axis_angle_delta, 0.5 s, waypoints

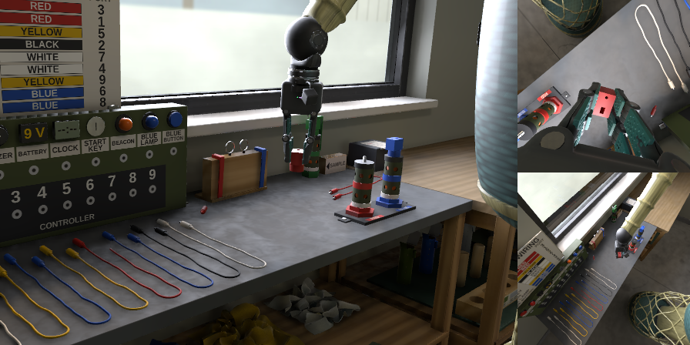R 604 -241 170, 1 1 -100, 90 44 1, 23. Base. Camera 5 784 423, 54 -80 -24, -82 -57 5

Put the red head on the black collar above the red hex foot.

position: -5.3 -13.4 2.4; rotation: -0.01 0.03 1.00 14.6; gripper: 0.0
base: 0.0 0.0 0.0
